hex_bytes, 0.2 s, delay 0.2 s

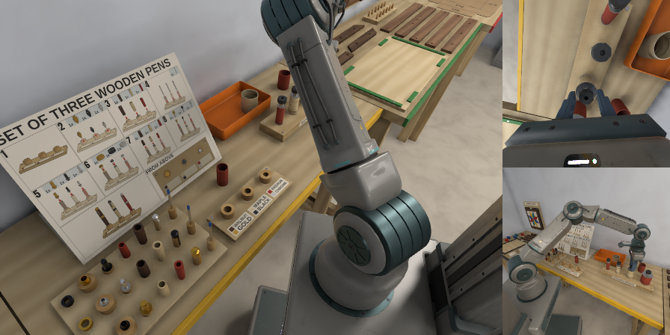R 211 517 871, 0 100 1, -96 0 29, 40. Base. Camera 1495, 4 73 68, 100 -5 0

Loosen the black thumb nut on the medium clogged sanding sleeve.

8008008007FF80080EFFF800800800
